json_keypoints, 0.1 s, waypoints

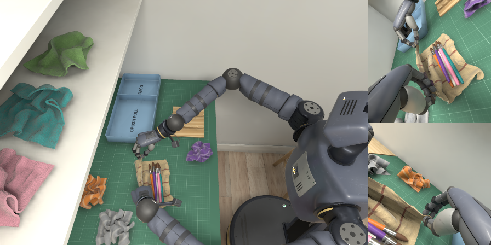R 727 -156 850, 31 21 -93, 90 25 36, 0, tips 16 42 123, 23 55 125, 6 55 124, -10 42 58, -22 41 52. L 676 57 841, 12 3 -99, -28 96 0, 0, tips 16 -42 122, 23 -57 124, 7 -58 124, -10 -43 56, -22 -42 51. Base. Camera 513 447 1840, 3 -63 -78, -100 -4 0
{"right": {"points": [689.8, -180.6, 961.7, 717.9, -158.1, 846.8, 735.9, -153.0, 854.0], "thumb": [15.8, 41.9, 122.7], "index": [23.3, 55.3, 125.1], "middle": [6.4, 54.6, 124.3], "ring": [-10.0, 42.0, 57.7], "little": [-21.6, 41.3, 52.4]}, "left": {"points": [661.9, 52.7, 960.3, 673.5, 66.6, 841.2, 679.2, 47.2, 841.2], "thumb": [15.5, -42.3, 121.9], "index": [23.4, -57.3, 124.1], "middle": [6.5, -57.6, 123.7], "ring": [-10.4, -43.2, 55.6], "little": [-22.0, -41.8, 51.0]}, "base": [0.0, 0.0, 0.000]}

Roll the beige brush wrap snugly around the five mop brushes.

{"right": {"points": [668.7, -179.1, 955.0, 702.6, -158.6, 841.2, 721.3, -153.7, 849.6], "thumb": [15.4, 43.4, 122.5], "index": [23.0, 54.1, 123.7], "middle": [6.3, 53.8, 124.0], "ring": [-10.5, 41.5, 58.2], "little": [-21.2, 40.7, 52.4]}, "left": {"points": [650.4, 54.0, 958.3, 661.1, 68.3, 839.2, 667.5, 48.5, 839.2], "thumb": [15.9, -44.9, 120.9], "index": [22.8, -56.0, 123.7], "middle": [6.4, -56.5, 123.3], "ring": [-10.6, -43.6, 55.3], "little": [-21.5, -41.5, 51.6]}, "base": [0.0, 0.0, -0.001]}
